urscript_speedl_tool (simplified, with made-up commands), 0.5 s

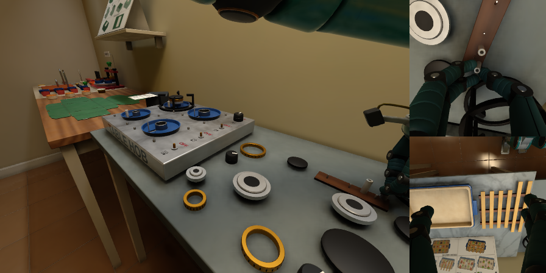R 399 -31 -308, 0 100 0, -71 0 71, 126, tips 0 -75 146, 12 74 147, -12 74 147. L 334 203 217, -1 100 0, 50 0 86, 0, tips 0 9 145, 12 -9 147, -12 -5 145. Base. Head 45 26. Camera 242, 0 44 90, 100 0 0

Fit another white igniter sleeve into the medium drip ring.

right: speedl(in_tool([0.000, 0.000, 0.000, 0.00, 0.00, 0.00]), a=5)
right: rq_move(0)
right: set_thumb([0.000, 0.000, 0.000])
right: set_index([0.000, 0.000, 0.000])
right: set_middle([0.000, 0.000, 0.000])
left: speedl(in_tool([0.054, -0.007, -0.095, 0.00, 0.01, 0.10]), a=5)
left: rq_move(255)
left: set_thumb([0.000, 0.000, 0.000])
left: set_index([0.000, 0.000, 0.000])
left: set_middle([0.000, 0.000, 0.000])
set_base([0.000, 0.000, 0.000])
set_head([0.00, 0.00])
